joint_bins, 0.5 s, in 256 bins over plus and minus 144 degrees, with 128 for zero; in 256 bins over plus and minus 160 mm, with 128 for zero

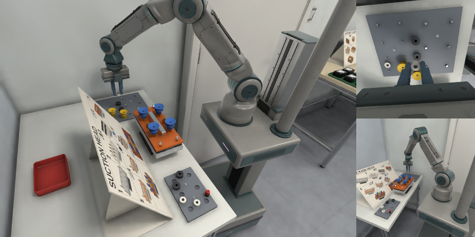R joints 13 37 -21 93 15 53 42, 551 -251 107, 1 -1 -100, -99 -17 -1, 20. Torso joints 526. Base. Camera 586 590 621, -30 -72 -63, -94 33 7

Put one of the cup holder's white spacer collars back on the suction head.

119 112 126 148 123 122 135 0 128 128 128 128
